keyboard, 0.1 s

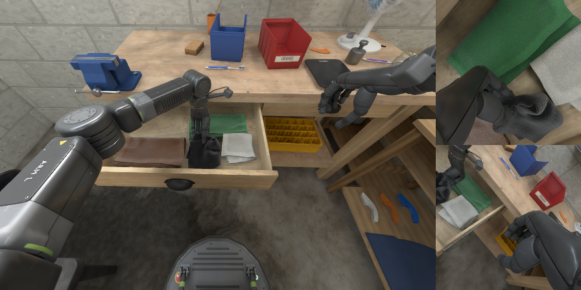R 272 267 280, -1 100 0, -31 0 95, 35, tips 15 22 124, 21 72 125, 4 72 125, -12 72 121, -28 75 109. L -52 509 398, 0 75 -67, -1 -67 -75, 4, tips 11 -29 125, 21 -47 125, 3 -48 126, -13 -47 121, -28 -49 110. Base. Head 0 46. Camera 1270, 0 81 59, 100 0 0

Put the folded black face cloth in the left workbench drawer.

L> w1 x4
